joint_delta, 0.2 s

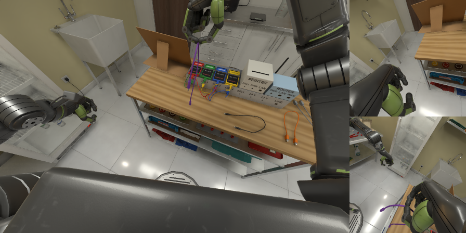R joints 92 19 -48 81 102 -97 -3, 446 -10 438, -18 5 -98, 25 97 0, 0, tips 18 38 107, 20 51 108, 7 45 64, -10 43 56, -22 42 51. L joints 106 112 -108 143 57 -62 68, 325 372 195, 10 -23 -97, -90 -43 0, 9, tips 18 -30 106, 18 -64 108, 7 -43 74, -10 -40 66, -22 -39 60. Torso joints 467. Base. Head 7 57. Camera 92 11 602, 54 7 -84, 12 -99 0

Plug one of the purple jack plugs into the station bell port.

R500501500500500500500500t499505497i500496498m500500500r499500499l501499501 L500499500501499499501501t500500500i500500500m500500500r500500500l500500500 B500499500
